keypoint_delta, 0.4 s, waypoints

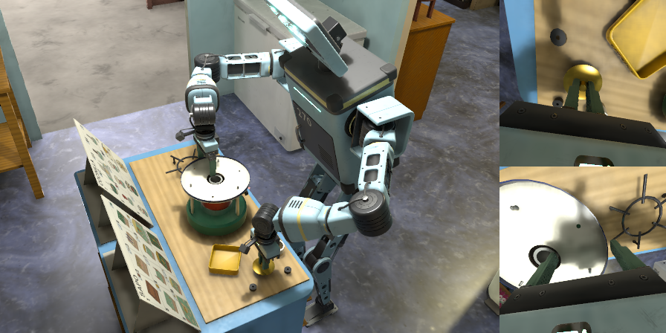R -130 1051 1269, 0 100 0, -45 0 89, 98. L 71 1201 952, 0 100 1, -45 0 89, 14. Base. Camera 1247, 1 64 77, 100 -2 0

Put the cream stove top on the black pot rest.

R500505500500499499500499499 L501503501505501487493501511
